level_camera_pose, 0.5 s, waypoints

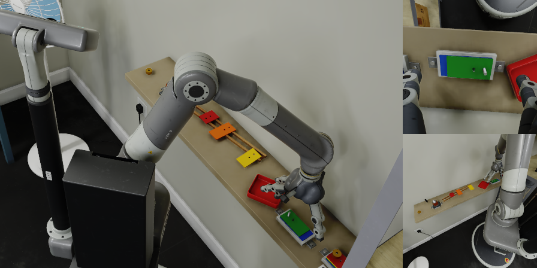R 393 1325 965, 2 100 -3, -59 4 81, 152, tips 0 -93 176, 30 124 157, 0 90 178, -30 125 157. Base. Camera 2268, 6 72 69, 100 -8 0
R598831491502600497441504581152t500500500i500500500m500500500r500500500 B500500500

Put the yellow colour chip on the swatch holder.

R596825496502600497441504581122t500518500i500499500m500479499r500499500
